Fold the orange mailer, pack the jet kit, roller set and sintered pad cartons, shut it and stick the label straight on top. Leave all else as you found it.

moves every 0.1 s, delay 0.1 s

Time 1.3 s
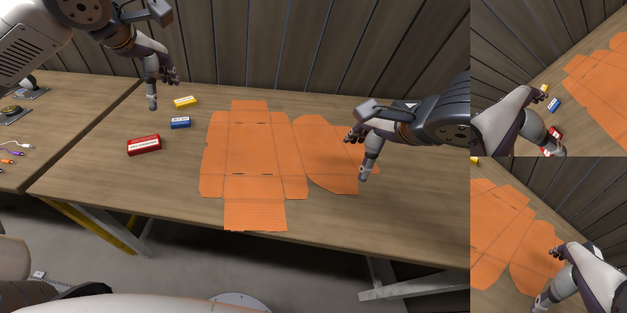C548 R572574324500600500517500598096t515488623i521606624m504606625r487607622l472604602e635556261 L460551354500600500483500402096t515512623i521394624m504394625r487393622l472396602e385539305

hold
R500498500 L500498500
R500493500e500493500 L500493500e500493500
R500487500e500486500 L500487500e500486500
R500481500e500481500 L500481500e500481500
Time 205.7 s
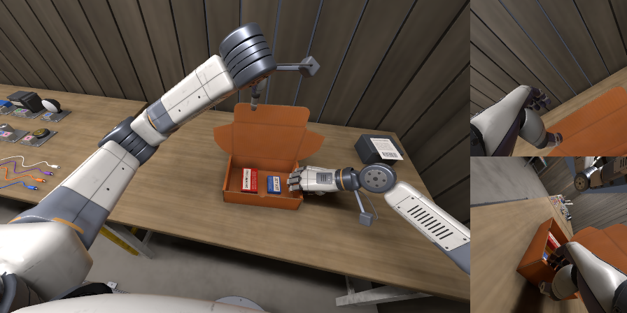C548 R555628334484593533403479512025t515527624i521567625m504567625r487567622l472568609e628592248 L515561368504594534488534407059t515491625i521417625m504417625r488416621l473414610e441570329

Rt500504500i500496500m500495500r500494500l500495500 L499516503t500496500i500505500m500505500r500505500l500503500
Rt500504500r500494500l500495500 L499516503i500505500m500505500r500505500l500504500
Rt500504500i500496500m500495500r500494500l500495500 L500517501t500496500i500505500m500505500r500505500
Rt500504500i500496500m500495500r500494500l500495500 L500517499t500496500i500505500m500505500r500505500l500503500
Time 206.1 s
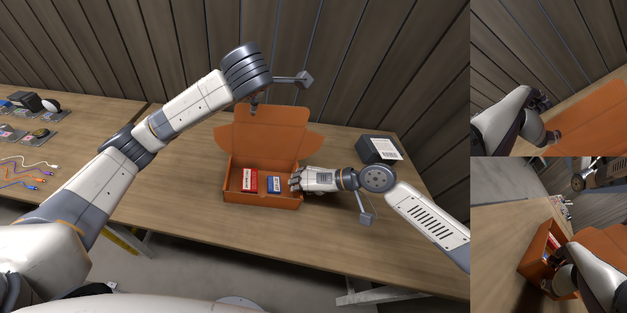C548 R555628334484593533403479512017t515531624i521563625m504562625r487560622l472563609e628592248 L515567369504594533488534407051t515487625i521422626m504422625r488421621l473418610e440574328

Rt500504500i500496500m500495500r500494500l500494500 L500511499t500496500i500505500m500505500r500505500l500503500
Rt500504500i500496500m500495500r500499499l500494500 Lt500496500i500505500m500505500r500505500l500504500
Rt500499500i500496500m500495500l501494500 Lt500496500i500506500m500505500r500505500
Ri500496500m500495500 Lt500495500i500505500m500505500r500505500l500503500
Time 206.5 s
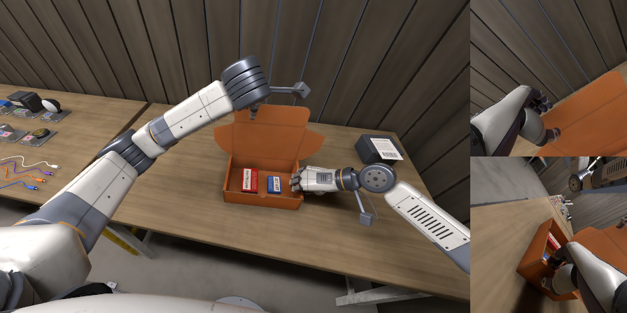C548 R555628334484593533403479512010t515533625i521558625m504557625r487558622l472556609e628592248 L515571369504594534488534407040t515483625i521428626m504428625r488427621l473422610e439577327

Ri500496500m500500499 Lt500495500i500506500m500505500r500505500l500503500
Ri500496500m500501499 Lt500495500i500506500m500505500r500505500l500504500
Ri500495500 Lt500495500i500506500m500505500r500505500l500504500
Rt500505499i500499500m500498500l500498500 Lt500494500i500506500m500505500r500505500l500504500
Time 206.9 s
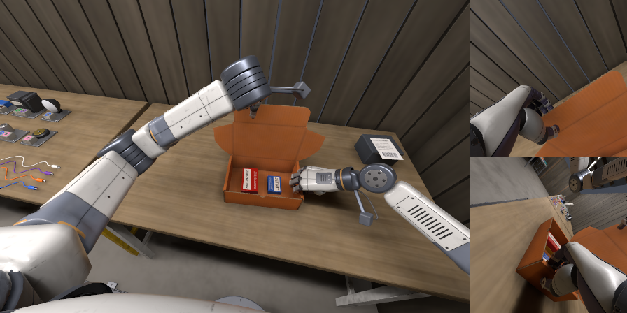C548 R555628334484593533403479512009t515531625i521554626m504557625r487558621l472554610e628592248 L515571369504594533488534407026t515476625i521436626m504435625r488434621l473426610e439576327

Rt501513497i500495498m500496499r500499500 Lt500494500i500506500m500505500r500505500l500504500
Rt502520494i499492496m500494498r500498499 Lt500494500i500506500m500505500r500505500l500504500
Rt502521492i499490495m500494497l501498499 Lt499494500i500506500m500505500r500505500l500505500
Ri499489495m500493497r501497499l501497499 Lt499494500i500506500m500505500r500505500l500505500
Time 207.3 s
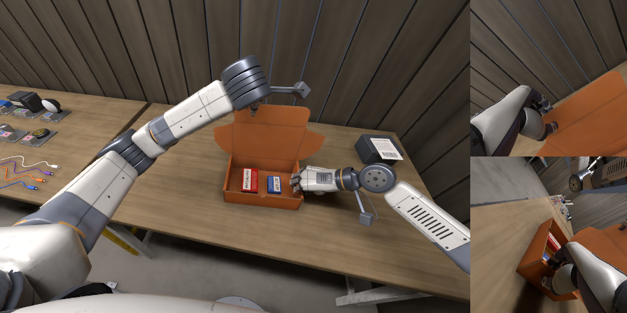C548 R555628334484593533403479512005t515535624i520554625m504555625r487558621l472554610e628592248 L515571369504594533488534407013t515469625i521443626m504441626r488440622l473431610e439576327

Rt502520493 Lt500494500i500506500m500505500r500505500l500506500
Rl502497499 Lt500494500i500505500m500505500r500505500l500506500
Rl502497499 Lt500494499m500506499r500505500l500506500
Lt500497499i500504499m500501500r500508500l500509500
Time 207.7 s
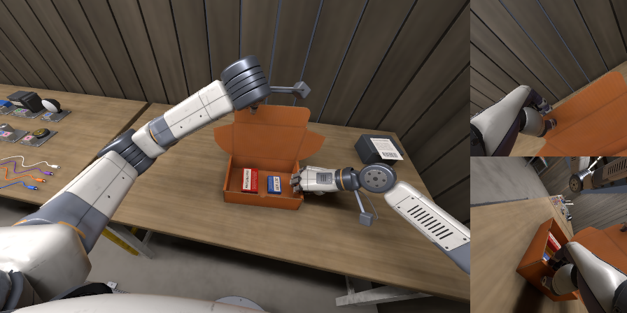C548 R555628334484593534403479512005t515534624i520554625m504555625r488557621l472553610e628592248 L515571369504594533488534407002t515464625i521447626m504447625r488446622l472439610e439576327

Lt501490497i499508497m500501499l500512500
Lt502482493i499511495m500502498r500503499
Lt503477491i499511495m500504497r501504498
Li499509497r501504498l502504499
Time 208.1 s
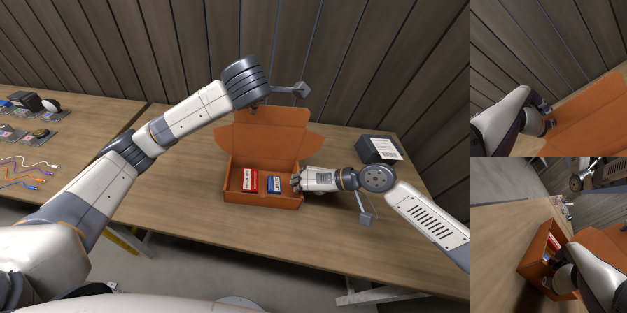C548 R555628334484593533403479512005t515534624i520554625m504555625r488557621l472553610e628592248 L515571369504594533488533407000t515464625i521451625m504449624r487449622l471447611e439576327

Lm500502499r501504498
L500500499502499499500t502479492
L499501492508499498500i499509496l502504498e492503498
L498503483514499498500
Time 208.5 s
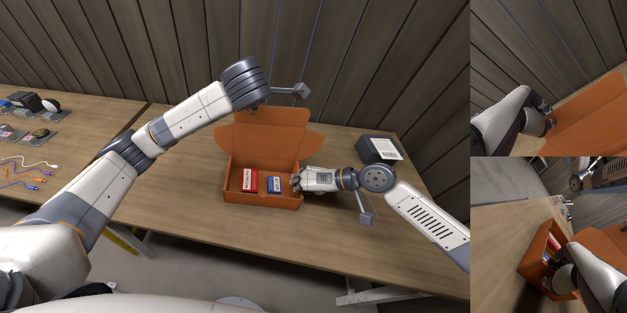C548 R555628334484593533403479512005t515534624i520554625m504555625r488557621l472553610e628592248 L515571367505592538488538408000t515464625i521451625m504449624r488450622l471448610e437577327

L497506480517499498500
L497508481518499497500
L498511483519499497500
L498515484519499497500
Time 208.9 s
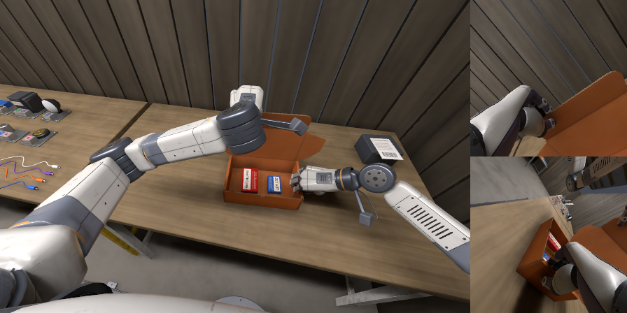C548 R555628334484593534403479512005t515534624i520554625m504555625r488557621l472553610e628592249 L514572360508579561490562422000t515464625i521450625m504449624r487449622l471447610e432582324

L498519486518499498500e488514491
L499522489517499498500
L499524492517499497500
L499526494518500497500
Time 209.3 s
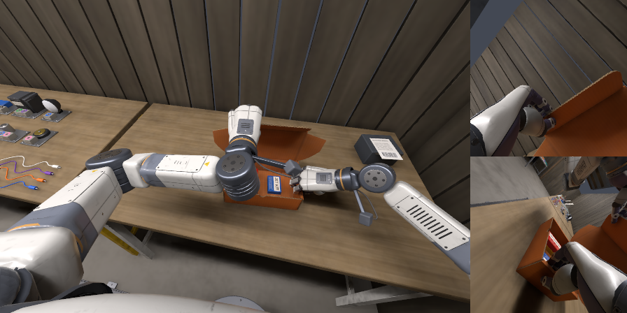C548 R555628334484593534403479512005t514534624i520554625m504555625r488557621l472553610e628592249 L513577355510559580493581442000t515462624i521450625m504449624r487449622l472449609e427588321

L499525495518500498500
Ri500490496m501493497r500498499l503497499 L500524497518499498500e495512491
L500524500517499498500e498510493
L500525502517500498500e499510493
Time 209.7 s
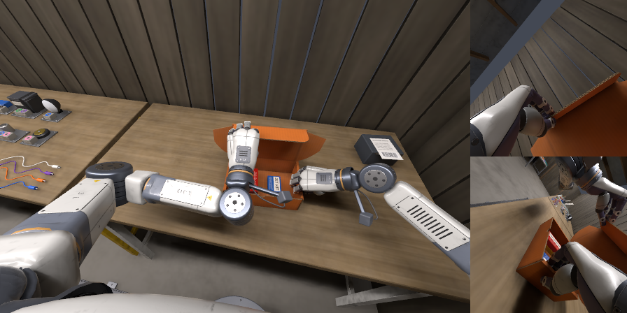C548 R555628334484593534403479512005t515534624i521554625m504555625r488557621l473553610e628592249 L513584353511534593496594466000t515462624i521449626m504448624r488450622l473451609e425593317

L501524503518500498500e501510493
L501524506517500498500e504509494
L501524509515500498500e507509496
L502523511511500499500
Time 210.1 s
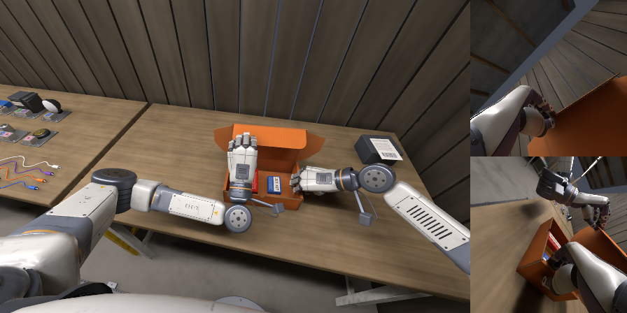C548 R555629334484593534403479512005t515534624i522554625m504555625r488557621l473553610e628592249 L513591354512506599500600494001t515463624i521447626m504446625r487448623l473451609e426596315

L501511506500500501500
L500497500488500502500t502482493i498514495m501508497r501507497
L500490498482500502500
L500488498481500502500i499515494
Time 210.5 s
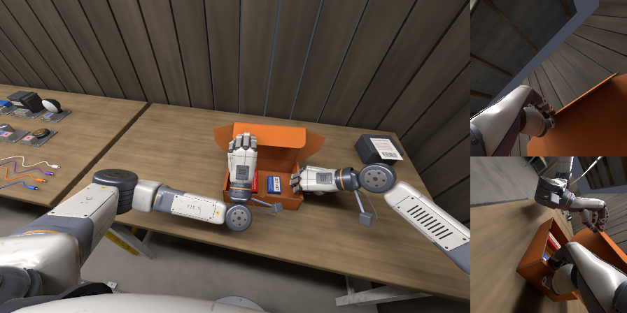C548 R555628334484593534403479512005t515534624i522554625m504555625r488557621l473553610e628592248 L513590355512510599499600490001t515462624i521446627m504445625r487447623l473451609e426596315

L500488499482500502500e498493504
L500488500483499502500e500491506
L501487502483499502500
L501487503483500502500
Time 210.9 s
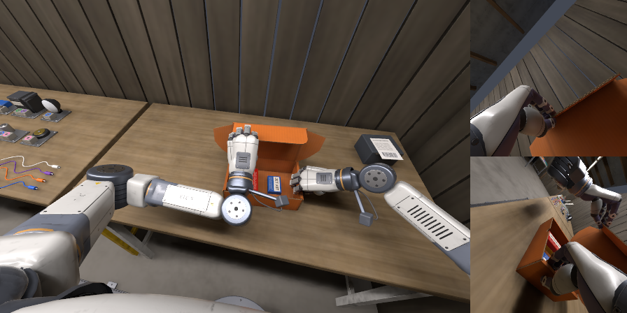C548 R555629334484593533403479512005t515534624i522554625m504555625r488557621l473553610e628592248 L513584354511537592496593464000t516462624i522448626m505448624r487449622l473451609e425593316

L501486504483500502500
L501487504485500502500
L501492502491500501500
hold
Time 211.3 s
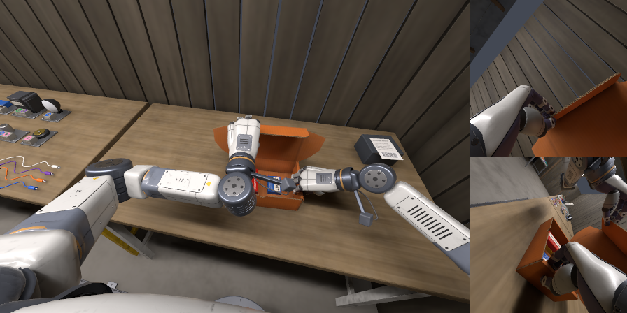C548 R555629334484593533403479512005t515534624i522554625m504555625r488557621l473553610e628592248 L513580355510555583494584446000t516462624i522449626m505448624r487449622l473451609e426590319

hold
L500500501500500500500t501482493i498511495m500504498r501506497
hold
hold
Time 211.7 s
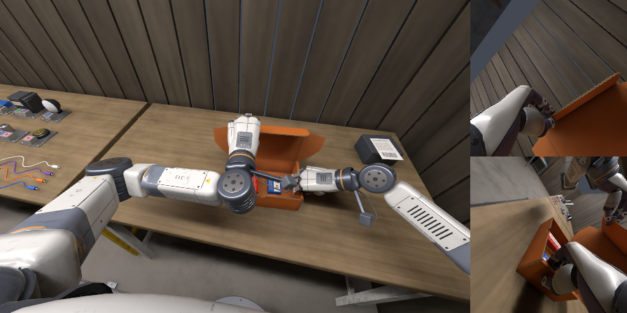C548 R555629334484593534403479512005t515534624i522554625m504555625r488557621l473553610e628592248 L513580355510555583493583445000t515462624i522449626m505448624r487449622l473451609e426590319

hold
L501501500e502512494
Le504526485
Le505533479
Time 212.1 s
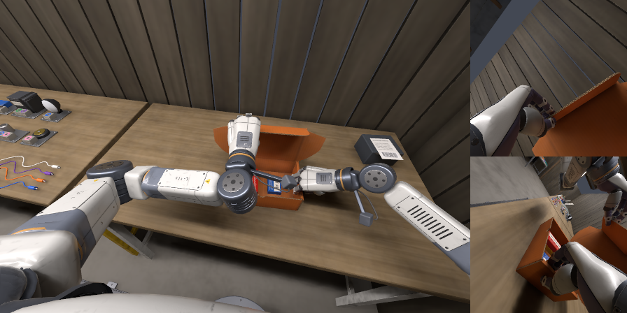C548 R555628334484593534403479512005t515534624i522554625m504555625r488557621l473553610e628592248 L513579355510555583493583445000t515462624i522449626m505448624r487449622l473451609e427595316

Le507533476
Le509532474
Le511532473
Le513531471
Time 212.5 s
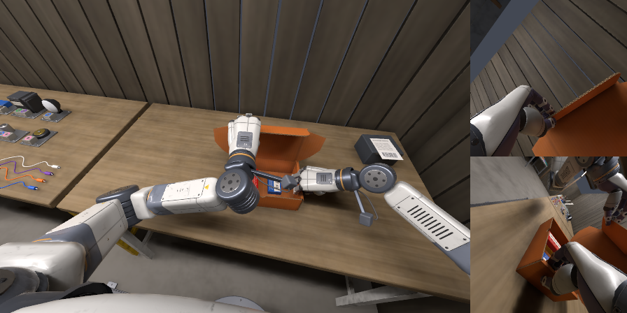C548 R555628334484593534403479512005t515534624i522554625m504555625r488557621l473553610e628592248 L514580355510555583493583445000t515462624i522449626m505448624r487449622l473451609e431609305

L500500500e514528471
Le510517481
hold
L500501501
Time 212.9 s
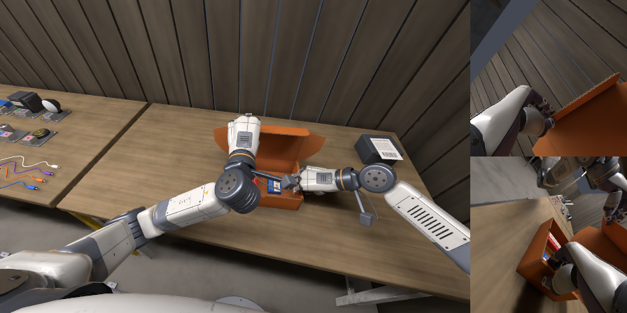C548 R555628334484593533403479512005t515534624i522554625m504555625r488557621l473553610e628592248 L513579354510555583493583445000t515462624i522449626m505448624r487449622l473451609e435616297

hold
Lt501483494i498511496r502507496
Rt503520493m500492496r500499500l501498499
Re493511498
R500500501e485523496 Lm500504497r501505497l501500500
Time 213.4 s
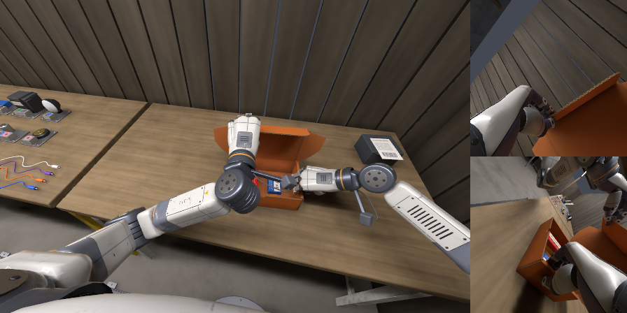C548 R555628334484593534403480512005t515534624i522554625m504555625r488557621l473553610e627594248 L513580355510555583493584445000t515462624i521449626m505448624r488449622l473451609e434616297

Re481527495 Lr500505497l499500500
Re479527496
Re477528496
Re474528497
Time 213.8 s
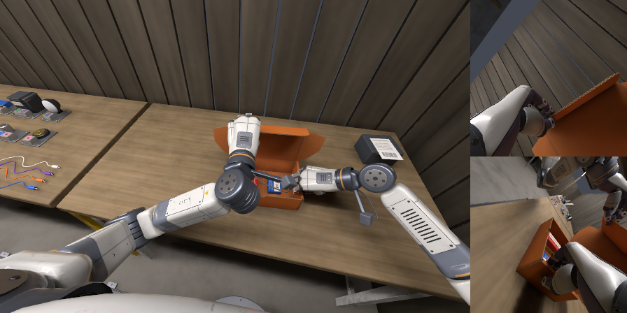C548 R555628334484593533403479512005t515534624i522553625m503555625r488557622l473553610e620603246 L513580355510555583493584445000t515462624i521449626m505448624r488449621l473451609e434616297

Re473526498
Re481516499
hold
hold
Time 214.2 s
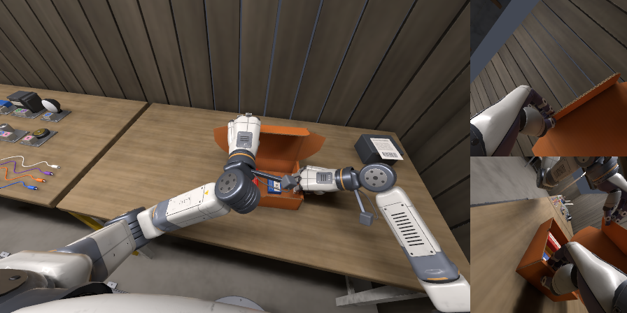C548 R555628334484593533403479512005t515534624i522554625m503555625r488557622l473553610e610613245 L513580355510555583493584445000t515462624i521449626m505448623r487449621l472451609e434616297

hold
Rt501510497i499495498m501496498l501499499 Lt501491497i499505498m500502499r501503499
Rt500501500i500499500m500499500r500499500l500501500 Lt500501500i500501500m500501500r500501500
Rt500498500i500502500m500502500r500502500l500502500 Lt500502500i500498500m500498500r500498500l500498500
Rt500496500i500504500m499504500r500505500l500503500 Lt500504500i500494501m500496500r500496500l499496500
Rt500492500i500511500m500509500r500511500l500512500 Lt500506500i500489500m500492501r500491500l499488501
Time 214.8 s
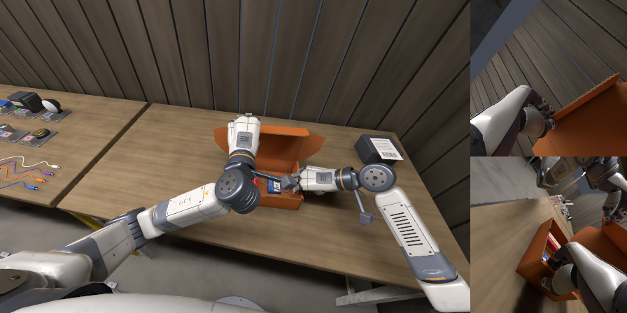C548 R555628334484593533403479512010t515532625i522556625m503557626r488559622l473555609e610613245 L513580355510555583493583445003t515465624i521446626m505446624r487447621l472449609e434616297

Ri500511500m500510500r500507500 Lt500505500i500489499r500491500l500488501
Rt500498500i500508500m501507500l500508500 Lt500502500i500495499r500493500l501493500
Ri500502500l500505500 Lt500499500m499498500l501495500
Lm499499500
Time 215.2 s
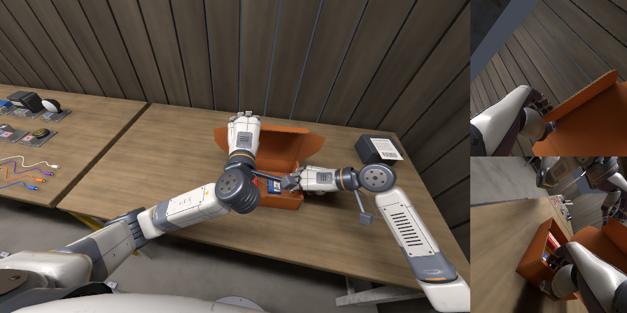C548 R555628334484593533403479512025t515527625i522566625m504566625r488566622l472566609e610613245 L513580355510555583494583445015t515469624i521437626m505440625r487438622l472439609e434616297

Li500501500
R501490498 L495495494498501500500
R504471494499501501500 L485487484495503499500
R507465493497503503500 L476484483490505498500
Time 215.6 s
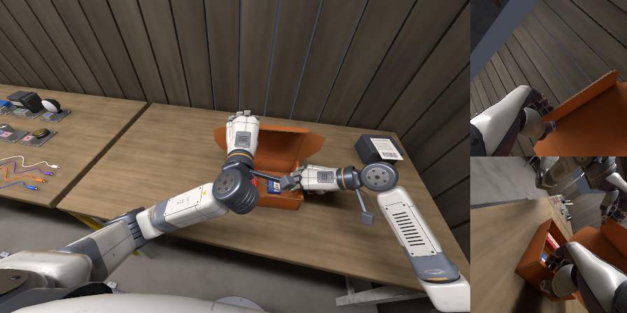C548 R555623333484593533403479513024t515527625i522565625m504566625r488566622l472568609e612611245 L511577351512558581493582443014t515468624i521438626m504439625r487438622l473436609e433616297

R510475496494507507500 L469489493486506495500
R512486500492510511500 L468494502485506493500
R514491502491511512500 L469497507485506491500e471492499
R515493501491511511500 L471498508485505489500e471492497
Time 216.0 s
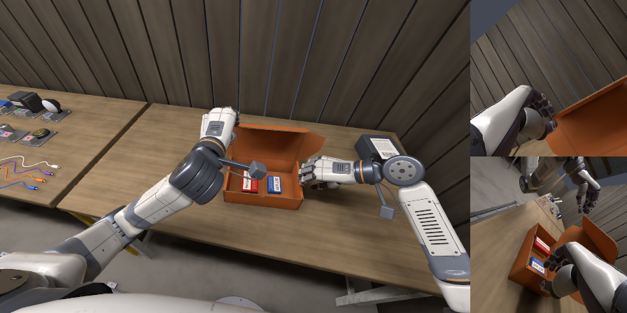C548 R560615332475593526410468528024t515527625i522565625m504566625r488566622l472568609e614610244 L498574350525572565494568427014t515468624i521438626m504439625r487438622l473436609e423613296

R515494501492511511500 L474499508486504488500
R515495501492511511500 L476500509487504488500
R516495501491511511500 L478501510487503487500
R516495502491511511500 L479501511488503486500
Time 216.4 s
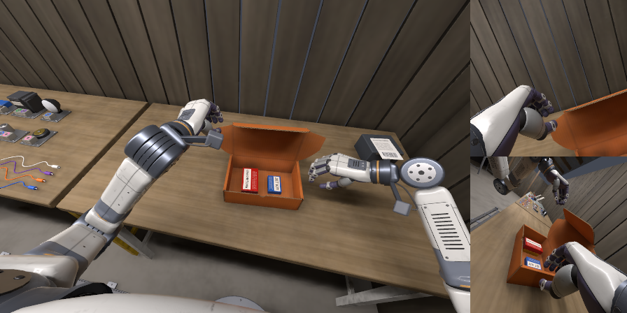C548 R567612332463591519422458547024t515527625i522565625m504566625r488566622l472568609e615610240 L488574354543577547501552415014t515468624i521438626m504439625r487438622l473436609e413612293

R516496502492511511500 L480502511489503485500
R516496502492511511500 L481503511489503485500
R515495502491511511500 L483505510489503485500
R515495504491511511500 L484507510489503485500
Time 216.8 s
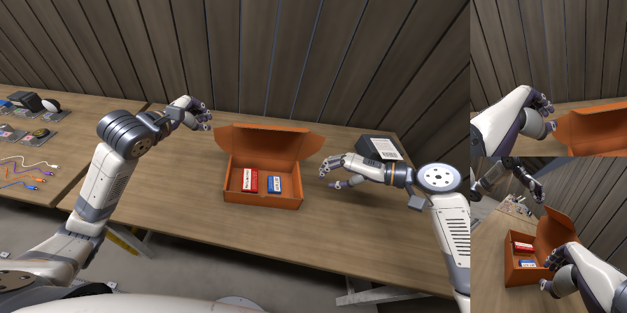C548 R573610333450586515439454565024t515527625i522565625m504566625r488566622l472568609e615611237 L480575358562572532507536407014t515468624i521438626m504439625r487438622l473436609e407612286

R515494505492511511500 L485509510490503484500
R513494507492511511500 L487510509491503484500
R512494508491511511500 L488511508491503484500
R511493508491511511500 L489512507491503484500
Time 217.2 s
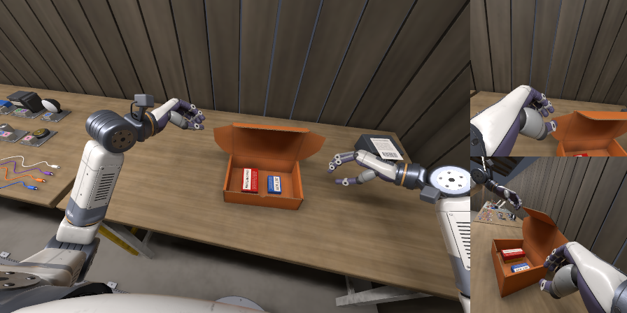C548 R578607335439578513459454579024t515527625i522565625m504566625r488566622l472568609e615611236 L475579361579558519509520402014t515468624i521438626m504439625r487438622l473436609e405615279

R511493510492511511500 L490514507492503484500
R509494510492511511500 L488519509493503487500
R508493511492511511500 L485528512495502491500
R507493512491511511500 L491532518497501495500
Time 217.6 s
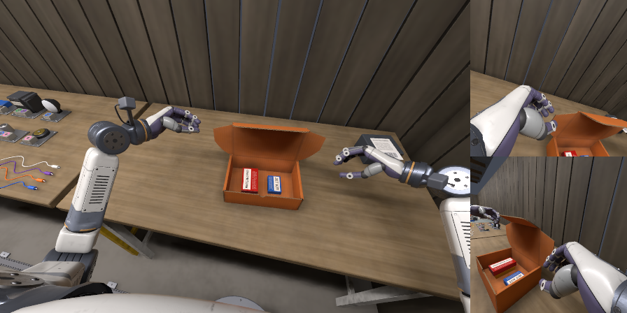C548 R582603340429568515481460590024t515527625i522565625m504566625r488566622l472568609e614611236 L470587365590543510507508401014t515468624i521438626m504439625r487438622l473436609e406618273

R506493513491511511500 L506531525
R506494513492511511500 L513522523
R506494512492511511500 L509510512
R505493511492511511500e497502503 L502502502
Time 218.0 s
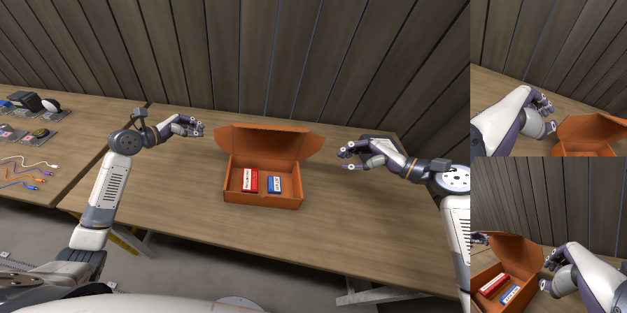C548 R584600345421559519500469595024t515527625i522565625m504566625r488566622l472568609e614611237 L472597373590542509507506400014t515468624i521438626m504439625r487438622l473436609e410620274

R504493511492511511500e497502504
R504494513492511511500e498501504
R503495514491511511500e499500505
R497497518492510509500
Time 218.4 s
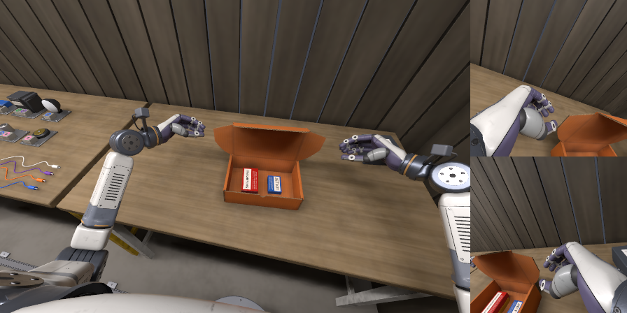C548 R586597351415546526522485596024t515527625i522565625m504566625r488566622l472568609e613611240 L473597373590542509507507400014t515468624i521438626m504439625r487438622l473436609e410620275

R489499525494508507500
R487500523497505505500
R493501512
hold
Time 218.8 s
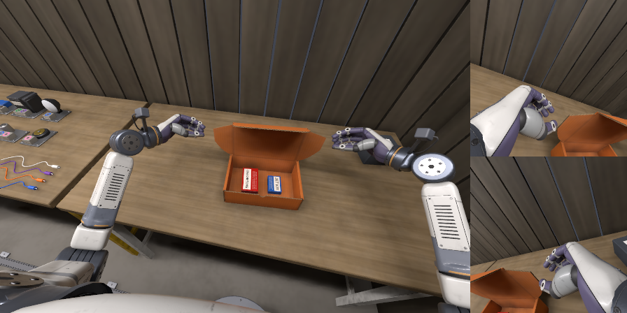C548 R582597360414542530530493595024t515527625i522565625m504566625r488566622l472568609e611612246 L473597373590542509507506400014t515468624i521438626m504439625r487438622l473436609e411620275

hold
hold
hold
hold
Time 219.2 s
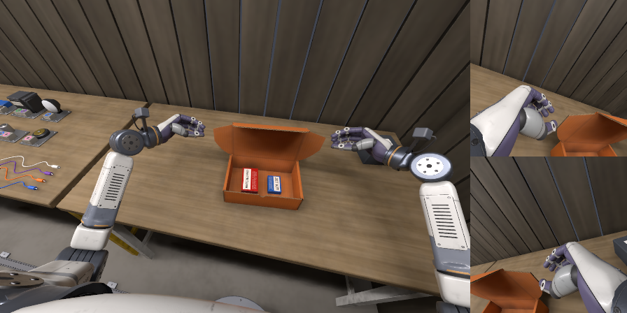C548 R582597360414542531530493595024t515527625i522565625m504566625r488566622l472568609e611612246 L473597373590542509507507400014t515468624i521438626m504439625r487438622l473436609e410620275

L499500501
hold
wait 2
Rt500507500i499495500m500495500r500495500l500495500 Lt500495500i500505500m500504501r500505500l500506500
hold
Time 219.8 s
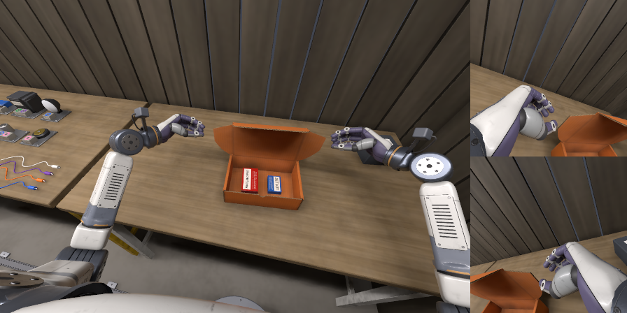C548 R582597360414542531530493595023t515528625i522565625m504566625r488566622l472568609e611612246 L472597373590542509507507400014t515468624i521439626m504439625r487438622l473436609e410620275

Ri500495500m500494500r500495500l500494500 Lt500495500i500506500m500505500r500505500l500506500
Rt500506500i500495500m500494500r500495500l500494500 Lt500495500i500506500m500506500r500505500l500506500
Rt500505500i500495500m500494500r500495500l500494500 Lt500496500i500506500m500506500r500505500l500505500
Rt500505500i500495500m500494500r500495500l500494500 Lt500495500m500505500r500505500
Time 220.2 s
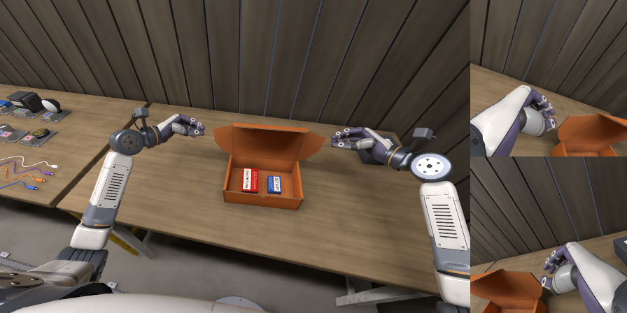C548 R582597360414542531530493595008t515536625i521559626m504559626r487559622l472560609e611612246 L472597373590542509507507400001t515461625i521446626m504446626r487445622l472444610e410620275

Rt500505500i500495500m500494500r500495500l500494500 Lt500497499i500504499m500502499r500504500
Rt500505500i500495500m500495500r500495500 Lt501488496i499508497m501504498
Rt500505498i500498499m500498499r500495500 Lt502479491i499513495m501506497
Rt501513495i500493497m500497498 Lt501486495i499509497m500504499
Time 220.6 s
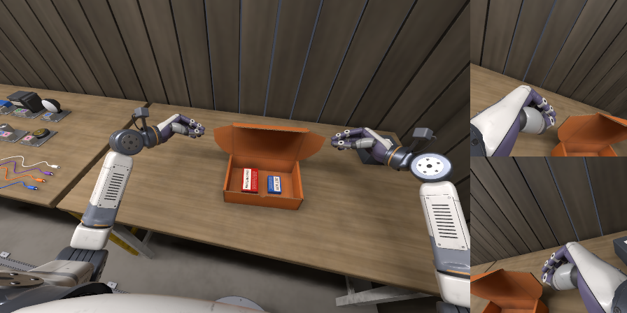C548 R582597360414542531530493595000t515541625i521553626m504552626r487553622l472553610e611612246 L472597373590542509507507400000t515458624i521449626m504450625r487449622l473447610e410620275

Rt502523490i499488495m500494497 Lt501496499i499504499m500501500
Rt501514495i499492497m500496498 Lt501499500i499503499m499500500
Rt501504499i499496499m500499500 Lt500499500i500502499m500499500
Rt501500500i500497499 Lt500498499m500500499
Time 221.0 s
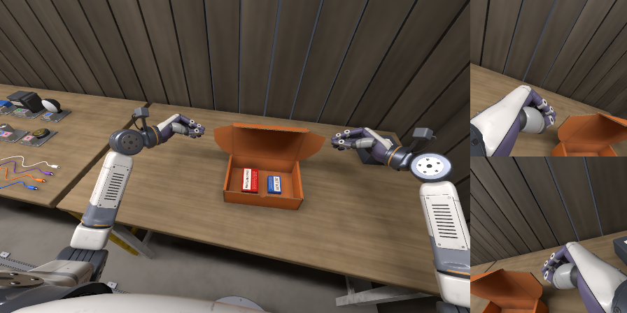C548 R582597360414542531530493595000t514546623i521553626m504550625r487551622l472553609e611612246 L472597373590542509507507400000t515458624i521449626m504450625r487449622l473447610e410620275

Lm501500500
Ri500497499 Lt501497499
hold
Rt500503499 Li500499500
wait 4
R495500499501500500500 L506500498501500499500
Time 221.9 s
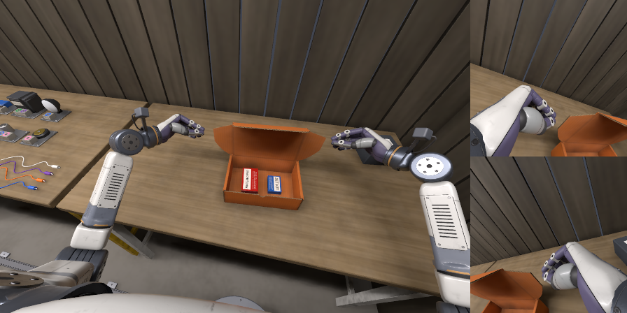C548 R582597360414542531530493595000t515543624i522553626m504551625r487551622l472553609e611612246 L472597373590542509507507400000t514460625i521451625m505450625r487449622l473447610e410620275

R486500497503501500500 L518500495503501499500t500496499
R481500497503501499500 L523500495504501499500
R483500499 L518500496i500498500
R488501497502500500500 L510500494503499500500t501497499
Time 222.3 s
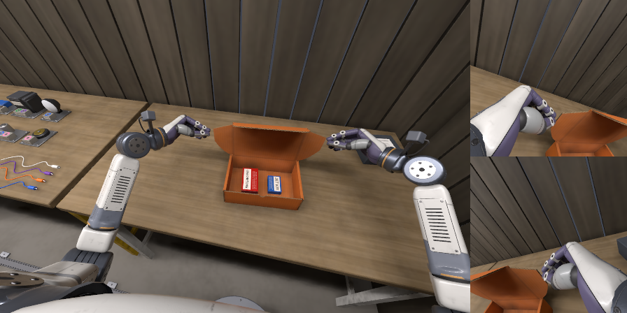C548 R577596359415541533531489594000t515543624i522553626m504551625r487551622l472553609e608614245 L479596372591540510506510401000t514460625i521451625m505450625r487449622l473447610e414622274

R491502490506502500500r500496500l500496500 L505501488505498500500
R492502484507503500500t501506498i499496499 L504502482506497499500
R490502481504504500500t501506498i499495498 L505502479504496499500t500496498
R489502483502504500500t501507498m500498499 L507502480502495499500
